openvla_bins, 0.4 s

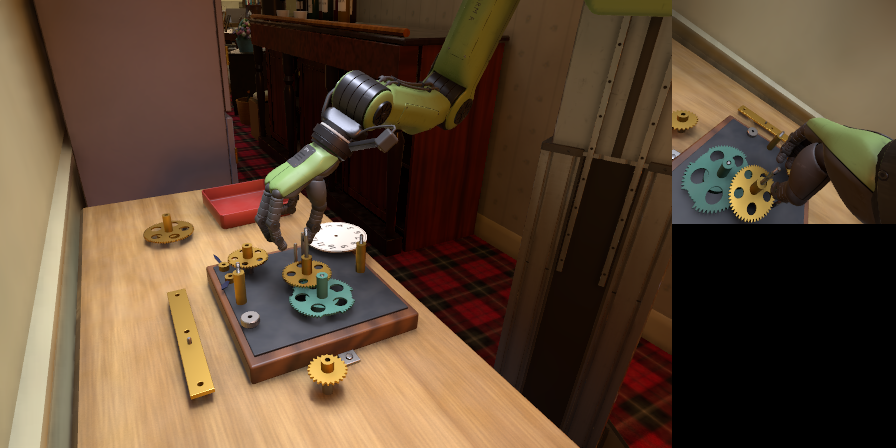R -62 20 671, -6 90 42, -91 13 -39, 27, tips 15 26 124, 24 68 125, 6 68 125, -10 40 66. Base. Camera 430, 1 -90 -44

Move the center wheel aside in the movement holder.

140 148 133 129 116 122 73 128 128 128 128 128 128 128 128 128 128 128 128 128 128 128
